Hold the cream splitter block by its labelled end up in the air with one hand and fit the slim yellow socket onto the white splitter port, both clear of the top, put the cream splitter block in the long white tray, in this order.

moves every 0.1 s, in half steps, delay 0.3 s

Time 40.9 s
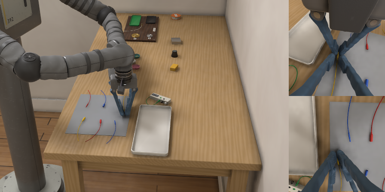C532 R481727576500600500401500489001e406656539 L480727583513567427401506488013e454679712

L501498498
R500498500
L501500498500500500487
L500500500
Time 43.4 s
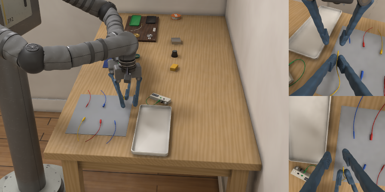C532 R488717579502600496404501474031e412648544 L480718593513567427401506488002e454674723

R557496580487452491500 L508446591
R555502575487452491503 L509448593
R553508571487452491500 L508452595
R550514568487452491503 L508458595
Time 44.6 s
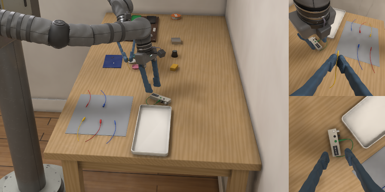C532 R510720610521597486445500417044e424645581 L484698632512567427401506489002e444655758

hold
hold
R503512495
R506526492
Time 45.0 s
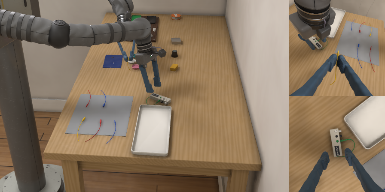C532 R511720611521597486445500416044e424645581 L484698633512567427401506489002e444655758

R507542490
R509548491
R508542493
R507532495
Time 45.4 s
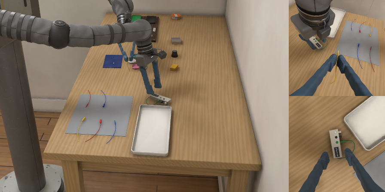C532 R511723609521597486445500416044e424647582 L484698633512567427401506489002e444655758

hold
hold
R501502498
R501502498498500499460
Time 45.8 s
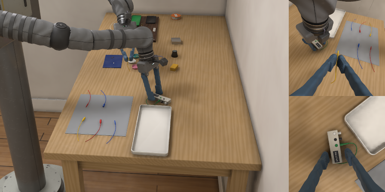C532 R512729609521597486445500416044e423650586 L484698633512567427401506489002e444655758

R501500498500500500460
R500500500500500500460
hold
R500500500500500500460
R500500500500500500473
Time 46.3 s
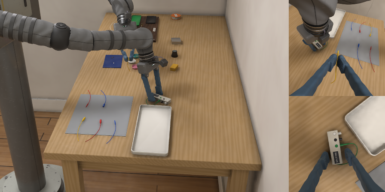C532 R513730608521597486445500416044e423650586 L484698633512567427401506489002e444655758

hold
hold
hold
hold
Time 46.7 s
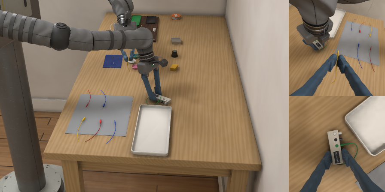C532 R513730608521597486445500416026e423650586 L484698633512567427401506489002e444655758

R495480497498496499500 L501496498500506496500
R489458494499488497500 L501492494499514493500
R480438487497478496500e498478406 L501486489500524487500
R468432483496468498500 L500482487501534485500
R461440479495460497500 L501480485501540480500
R455450478493454496500 L500480482501542480500
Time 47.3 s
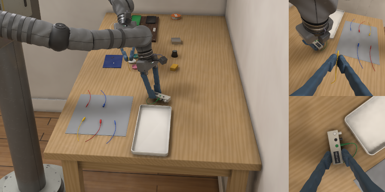C532 R511725608524596486450500414026e423648578 L484697632510567426401509495002e445654757

R451462476493452496500 L500480479502544479500
R451466476493450496500 L500480479502544479500
R454468475493450496500 L501480478502544479500
R454470475493450496500 L499480477502542479500
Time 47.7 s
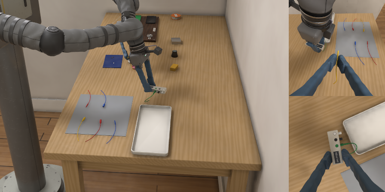C532 R505716604530595489472497404026e420644560 L484694629500567426404520518002e448653754

R454470475493452496500 L498482474502542479500
R453470477493452496500 L496482473502542479500
R453470477493452496500 L497482471502544479500
R453470477493452496500 L496484469502544479500
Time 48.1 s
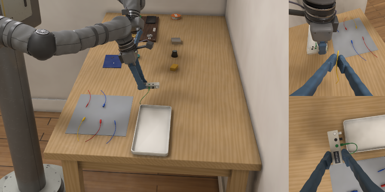C532 R496710600535593494503493400026e415641546 L484691625490568428416533543002e453652748

R453472477493452496500 L496484469502544479500
R453472477493452496500 L496484466502542479500
R453472477493452496500 L496486466502542479500
R453472477493452496500 L495486463502542479500
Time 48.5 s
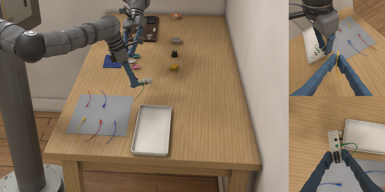C532 R489706597538592500526489404026e409637535 L483688621482571432431540560002e458651740

R453472477494452494500 L494486460502544479500
R453472477494450494500 L492486460502544479500
R453474477494450494500 L492486460502542479500
R453476477493452496500 L491488457502542479500
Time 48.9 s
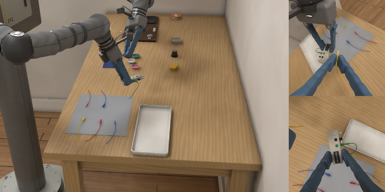C532 R481700593540591507553483417026e402633526 L482686614474574439456547576002e463647730

R453476477493452496500 L492488455502542479500
R453476477491452495500 L491488452502542479500
R453476477494452494500 L491488452502542479500
R452476479494452494500 L490490451502542479500
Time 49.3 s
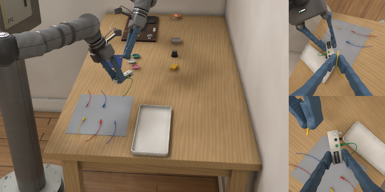C532 R474697589540591514571479433026e393630518 L481684608469578445479550584002e467643719

R453476477494452494500 L489490449502544479500
R451476476493452496500 L487492448502542479500
R451478476493452496500 L485494451501538480500
R453478477493452496500 L479498459500532482500
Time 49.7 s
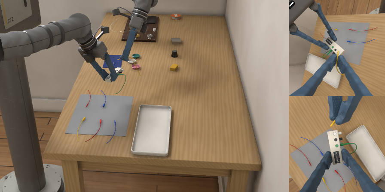C532 R466693586539590521586473456026e385628511 L479682600467582454505550586002e469638707

R460482481493458496500 L468506476501522489500
R467486485495466497500 L458512489501512494500
R480492491496480498500 L457516500
R488496496498490499500 L464514504
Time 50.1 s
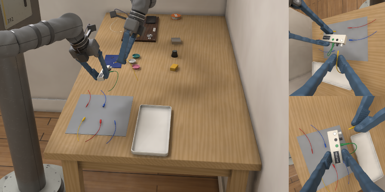C532 R459689582534590527593470481026e376625506 L476681593467586461527548583002e470634696

L478510502
L490504502499500502500
hold
hold
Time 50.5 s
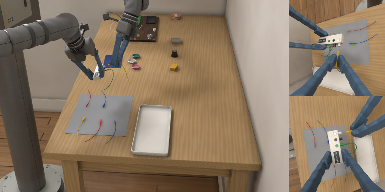C532 R456688581533590529594469490026e374624505 L470684593467587462529547583002e470635698

hold
L496504500500500504500
L493508501500500509500
L490510502500498513500
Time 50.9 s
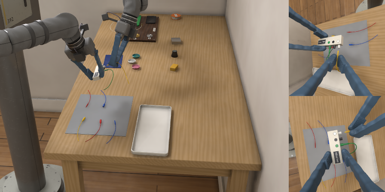C532 R456688581533590529594469490026e374624505 L470684593466586462529548583002e470635698

L492510502500498513500
hold
hold
L498500499501500503500
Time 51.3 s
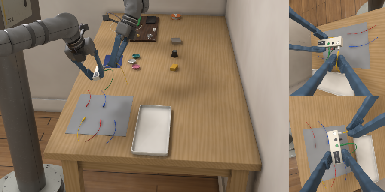C532 R456688581533590528594469490026e374624505 L468685593462584462526549583002e470637698

hold
hold
hold
hold
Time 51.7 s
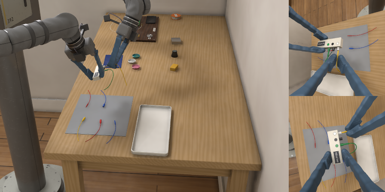C532 R456688581533590528594469490026e374624505 L468686593460583462524550583002e470638698

hold
L500502500500498500500
L499502502
L495502502
L492502502500498500500
L488504501
L486506501499498502500
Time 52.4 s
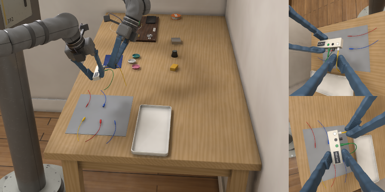C532 R456688581533590529594469490026e374624505 L468686593460583462524550583002e470638698

L484506500
L484506500
L484506500
hold
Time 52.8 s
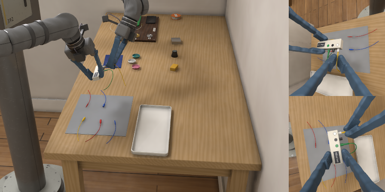C532 R455689581532590529595469491026e374624505 L466686594460583461522550584002e470639699

hold
hold
hold
hold
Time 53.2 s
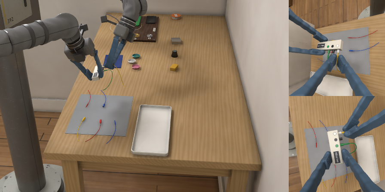C532 R455689581532590529595469492026e374624505 L465687594460583461522550583002e469640700

L498502499
L503500499500502500500
L507498499
L508498498
L507498499501502498500
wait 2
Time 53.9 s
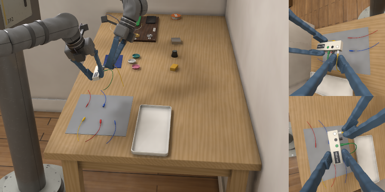C532 R456688581533590528595469491026e374624505 L466686594460583461523550583002e470639699

hold
L502500501500500500510
L502500501500500500507
hold
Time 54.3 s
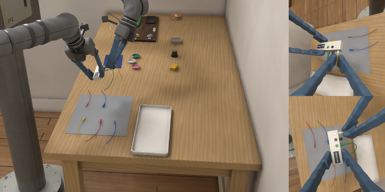C532 R456688581533590528594469490026e374624505 L466686593460583461524550583002e470639699

hold
hold
hold
L503492504500500500503
L505478512
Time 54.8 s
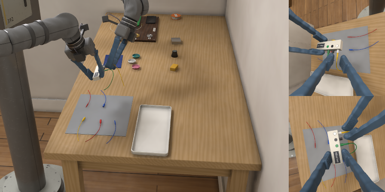C532 R456688581533590529594469490026e374624505 L467686594460583461524550583013e470639699

L503466533500500500527
R503500499502502501500 L494458558
R508502498501510503500 L480464584500500500540
R515506497503522504500 L465476608500500500525
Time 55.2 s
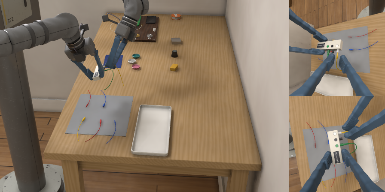C532 R456688581533590529594469490026e374624505 L467685595460583461524550583013e470637700

R521510495503532506500 L457488615502500501514
R525512495505540507500 L454496611
R532514492506544510500 L462498588
R534516491506544510500 L474500557
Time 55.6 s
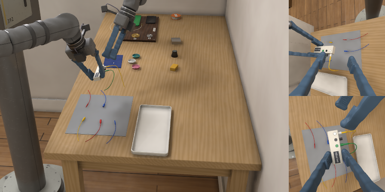C532 R457689580533590527594470483026e375625506 L464679608461583461524550583069e468636717

R535516489506544510500 L487500529
R538518489505544507500
R542518486505546507500 L498500504
R544520485505546507500
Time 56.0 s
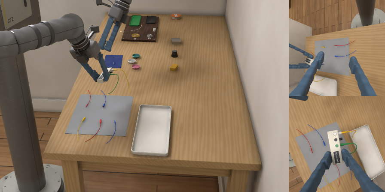C532 R462691579534591522589477460026e380626508 L458679622461583461523550583071e465636728

R545522483506546510500
R545522483506544510500
R548524483506546510500
R551524482505546507500
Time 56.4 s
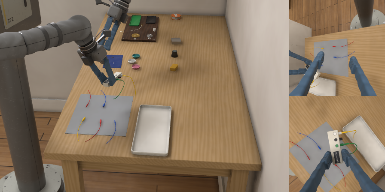C532 R469694577535592516577482438026e385628511 L458679623460583462524550584071e465636728

R553526481505546507500
R557528478505544507500
R558528477505544507500
R561530476504544509500
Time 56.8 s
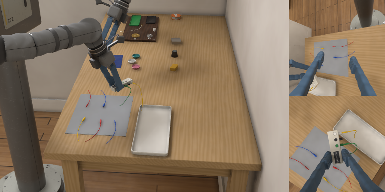C532 R477698574533594511559489420026e391630516 L458679623460583462524549584071e465636728

R562530477504544509500
R564534478505544507500
R563542484505538507500
R556556496504530505500
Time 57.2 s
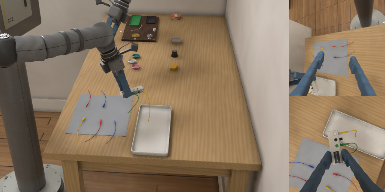C532 R488704570529596505535495406026e398633522 L458679623460583462524549584071e465636728

R552570509501518503500
R544584524
R538580527
R530570525
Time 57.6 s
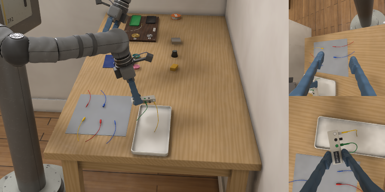C532 R497710568526597503518499402026e406638531 L458679623460583462524549584071e465636728

R520548518
R511526508501500498500
hold
hold
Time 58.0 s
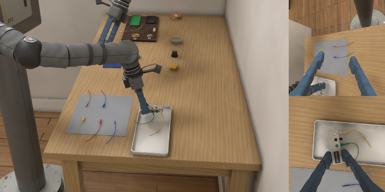C532 R503723572526597502515498401026e410645540 L458679623460583462524549584071e465636728

hold
R501506503
R503512504
R504518505
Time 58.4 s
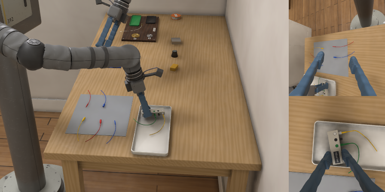C532 R504725572526596503515498401026e410646540 L458679623460583462524550584071e465636728

R504518505
R503514504
hold
hold
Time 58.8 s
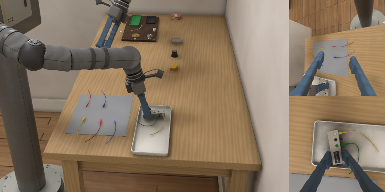C532 R504728573526597503515499401026e411647542 L458679623460583462524550584071e465636728

hold
hold
R500500500500500500513
hold
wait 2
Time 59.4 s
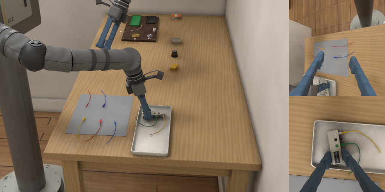C532 R504729573526596503515498401026e411648542 L458679623460583462524550584071e465636728

hold
hold
R500494500500500500504
R498482499
R491462500500500500514
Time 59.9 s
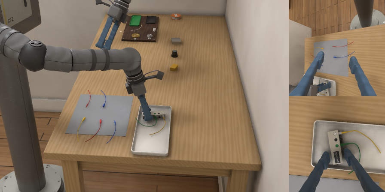C532 R504729573526596503515498401039e411648542 L458679623460583462524550584071e465636728

R479440500
R465422502500500500513
R448412504
R441416505
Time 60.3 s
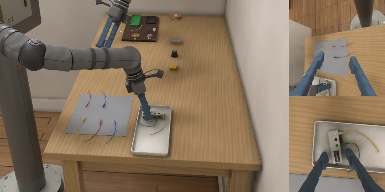C532 R503724573526596503515498401057e410645540 L458679623460583462524550584071e465636728

R445432505
R461454502
R478476502
hold
